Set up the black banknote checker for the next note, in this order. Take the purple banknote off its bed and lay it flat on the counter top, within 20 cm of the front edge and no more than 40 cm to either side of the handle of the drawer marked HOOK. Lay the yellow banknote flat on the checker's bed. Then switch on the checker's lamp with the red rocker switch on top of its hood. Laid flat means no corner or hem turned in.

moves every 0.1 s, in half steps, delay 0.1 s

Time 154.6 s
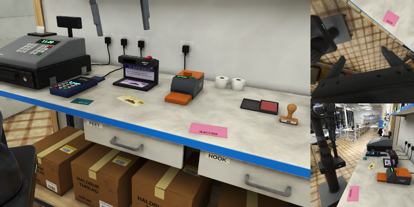C523 R482523415514599492593490535110e386467370

hold
R500510500502500499500
R502524499503500497500
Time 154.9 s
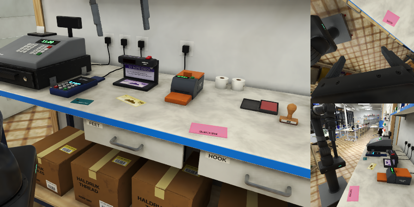C523 R482524415514599492593489535110e386467370

R502548499505500496500
R504570499506498493500
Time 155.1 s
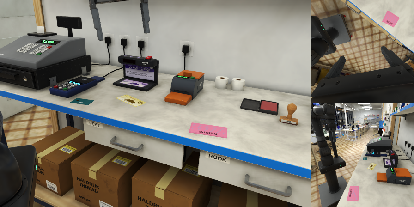C523 R482528415516599494593487535110e385467370

R505588496509498490500
R505596496511498489500
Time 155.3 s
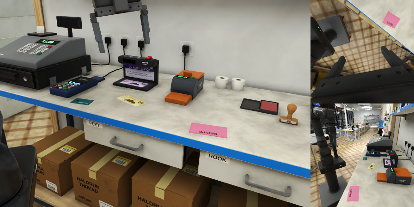C523 R482535415518598496592485536110e384467369

R503600497511498489500
R504602499511498489500
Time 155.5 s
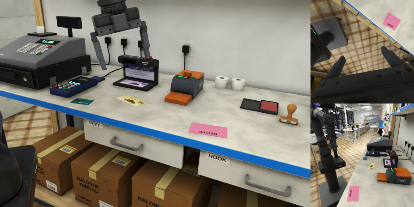C523 R483548414523597501591479535110e383467368

R506602498511498489500
R506602498511498489500
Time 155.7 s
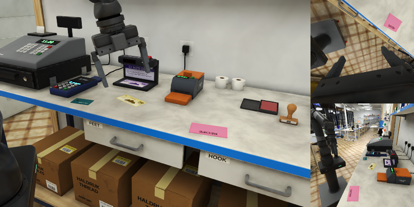C523 R483559414526596505590474535110e384467369

R505596496509498490500
R503590497510498492500
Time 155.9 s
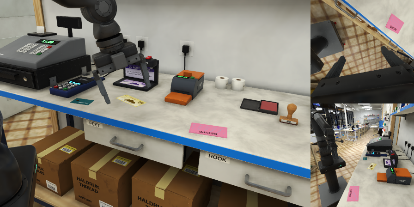C523 R484569414530595508589469535110e386467370

R503572497508500493500
R502550499506500493500
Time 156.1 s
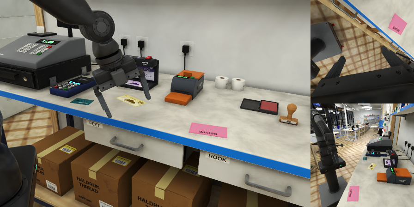C523 R484578414532594511588466534110e390466371

R502528499
hold
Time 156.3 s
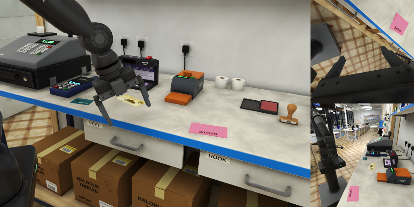C523 R484581414534593513587464534110e391466372

hold
hold
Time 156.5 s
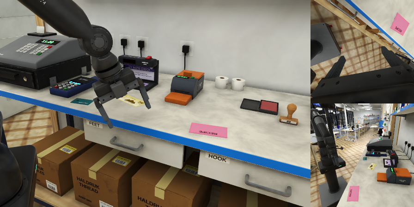C523 R484581413534593513587464534110e392466372

hold
R499500520500496500460
R496500545502492499460
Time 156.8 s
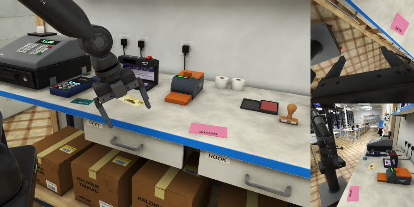C523 R484581414534593513587464534110e392466372

R494502573503488497460
R492500594503484497500
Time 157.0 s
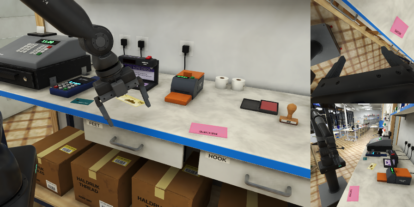C523 R484581418533593514586464536110e393466373

R489502610503482497500
R489502614505480496460
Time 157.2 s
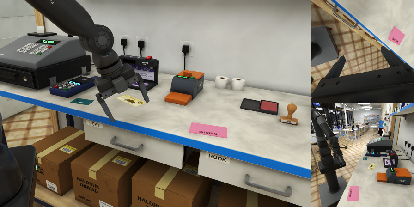C523 R483582430534593517583462542101e398466376

R488502617505480496460
R490502618505480496460
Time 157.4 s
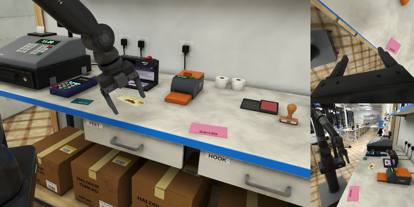C523 R482582442534592521579460547083e402466380

R490502618505480496460
R489502618505480496460
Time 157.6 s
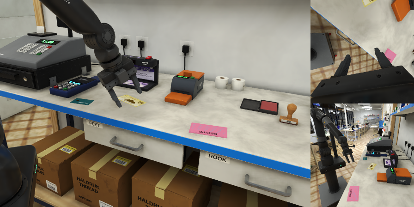C523 R481582454534591525575458552069e407466384

R488500617505480496460
R490502616505482496460
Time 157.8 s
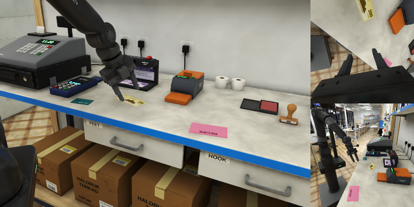C523 R480582467533590528570457556051e412467390

R490502616505482496460
R488502617505480496463
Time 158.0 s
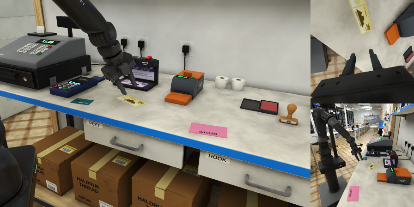C523 R479583479532589532566455560033e417469395

R490500616505480496500
R490500616505480496500
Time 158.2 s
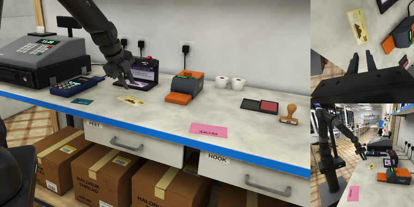C523 R477583491531588535561453564015e421471402

R488502617505480496500
R489502614505480496500
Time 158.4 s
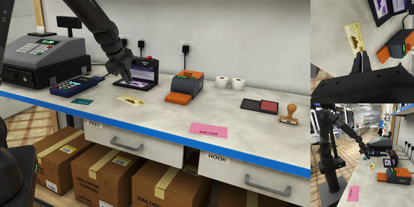C523 R476583503530587538555452568000e425474408

R489502614505480496500
R489500614507480495500
